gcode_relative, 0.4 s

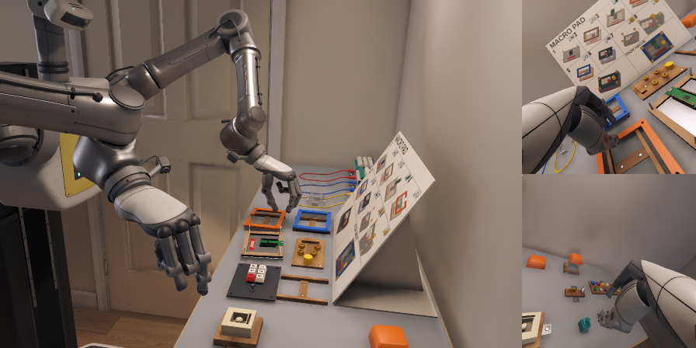R 531 -431 163, 31 -13 -94, 77 -55 32, 19, tips 15 26 134, 16 76 136, 7 47 80, -11 44 71. L 586 153 50, 12 -1 -99, -99 2 -12, 21, tips 16 -32 134, 25 -69 136, 7 -69 135, -11 -43 72. Base. Camera 708 -917 481, -16 94 -30, 98 18 2

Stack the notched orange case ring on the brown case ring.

T1 G91 G1 X0.0 Y0.0 Z0.0 A0.0 B0.0 C0.0 S19.2
T2 G91 G1 X1.1 Y-1.4 Z-13.4 A0.5 B4.9 C-0.4 S20.9
